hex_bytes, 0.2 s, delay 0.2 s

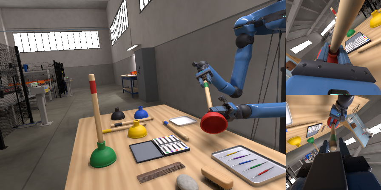R 361 124 979, -24 43 -87, 79 -44 -43, 36. L 294 237 747, -90 -16 -40, -36 80 49, 32. Base. Camera 367, -2 16 99, 100 9 0

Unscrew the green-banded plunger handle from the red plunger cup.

7FF80180B8008008009C98047FE7FB800800800FFF800800800
